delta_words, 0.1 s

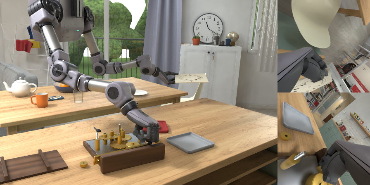R 42 407 888, 4 96 -28, 95 -12 -29, 0, tips 21 44 80, 20 44 123, 5 43 75, -11 40 66, -27 38 59. L 252 303 1764, 94 -22 25, -22 -97 -6, 0, tips 15 -40 124, 21 -52 125, 5 -53 125, -11 -54 121, -29 -53 108. Base. Camera 1301, 1 23 97, 100 -2 0

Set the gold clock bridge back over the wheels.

R left 5 near 3t500500500i500498499m500500501r500500500l500500500 L right 0 tipaway 0t511452465i497529483m500513493r500507497l499502499 B500500500
